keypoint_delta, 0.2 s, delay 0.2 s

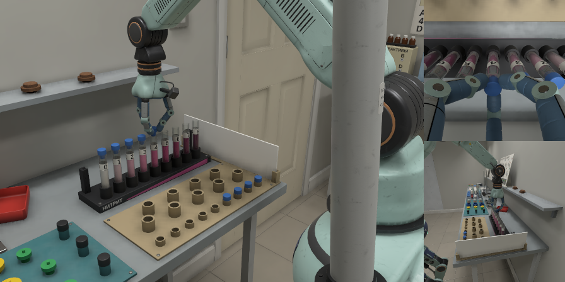R -155 386 974, 0 100 0, -95 0 -30, 14, tips 0 -16 145, 12 7 146, -13 7 146. Base. Camera 546, 0 40 92, 100 -1 0

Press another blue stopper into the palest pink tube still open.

R500527500504499501496499498t500524485i471483476m529483478 B500500500
